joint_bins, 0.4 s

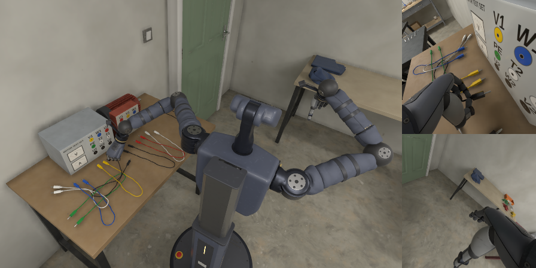R joints 118 47 -78 107 -94 96 -121, 505 -186 396, 0 0 -100, 100 0 0, 96, tips 15 -12 123, 21 106 124, 4 106 125, -13 107 122, -28 104 102. L joints 86 41 109 111 -83 -49 31, -18 666 37, 21 20 -96, 98 -3 21, 0, tips 17 -38 106, 19 -52 108, 7 -45 63, -10 -43 56, -22 -42 51. Torso joints 662. Base. Camera -623 -150 1107, 66 32 -68, 49 -87 7

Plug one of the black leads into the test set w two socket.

128 128 128 128 128 128 128 255 128 128 128 128 128 128 128 128 128 128 128 128 128 128 128 126 131 129 121 124 128 134 1 128 128 128 128 128 128 128 128 128 128 128 128 128 128 128 128 128 128 128
